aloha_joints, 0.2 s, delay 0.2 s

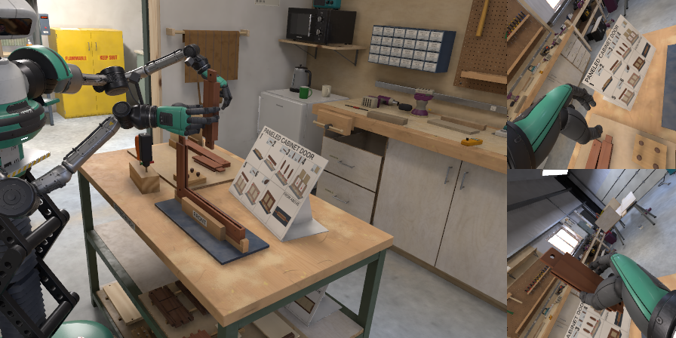R joints 41 8 -39 102 -22 -53 134, 619 31 429, 70 71 0, 71 -70 1, 43, tips 19 24 125, 26 82 126, 4 81 125, -10 40 66, -21 39 60. L joints 58 66 -29 77 69 -79 0, 543 497 338, -1 0 -100, -100 0 1, 40, tips 15 -19 124, 23 -75 125, 6 -74 125, -10 -40 66, -22 -39 60. Torso joints 378. Base. Camera 874 -1052 700, -10 93 -37, 99 13 6
[1.018, 1.153, -0.513, 1.350, 1.207, -1.378, -0.005, 0.42, 0.015, -0.019, 0.124, 0.023, -0.075, 0.125, 0.006, -0.074, 0.125, -0.010, -0.040, 0.066, -0.022, -0.039, 0.060, 0.721, 0.146, -0.687, 1.779, -0.381, -0.932, 2.338, 0.45, 0.019, 0.024, 0.125, 0.026, 0.082, 0.126, 0.004, 0.081, 0.125, -0.010, 0.040, 0.066, -0.021, 0.039, 0.060, 0.378, 0.000, 0.000, 0.000]

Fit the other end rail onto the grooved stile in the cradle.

[1.016, 1.156, -0.512, 1.354, 1.209, -1.378, -0.003, 0.42, 0.015, -0.019, 0.124, 0.023, -0.075, 0.125, 0.006, -0.074, 0.125, -0.010, -0.040, 0.065, -0.020, -0.039, 0.060, 0.868, 0.231, -0.780, 1.636, -0.310, -0.851, 2.283, 0.29, 0.021, 0.059, 0.112, 0.025, 0.063, 0.123, 0.004, 0.064, 0.120, -0.010, 0.040, 0.066, -0.021, 0.039, 0.060, 0.377, 0.000, 0.000, 0.000]
